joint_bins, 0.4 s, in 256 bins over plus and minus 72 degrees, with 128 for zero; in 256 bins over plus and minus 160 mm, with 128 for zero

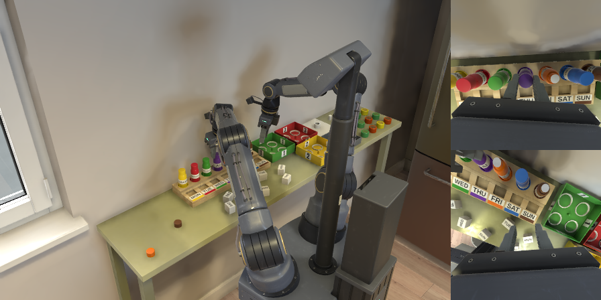R joints 27 13 23 95 -23 64 -20, 461 -320 163, 15 6 -99, 37 -93 0, 37. L joints -41 66 -5 48 -18 66 28, 580 -163 109, 25 -7 -97, -27 -96 0, 27. Torso joints 491. Camera -459 908 1053, 58 -62 -53, -74 -67 -2

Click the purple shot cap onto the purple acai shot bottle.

128 129 128 127 128 128 128 86 129 130 128 128 128 126 128 1 128
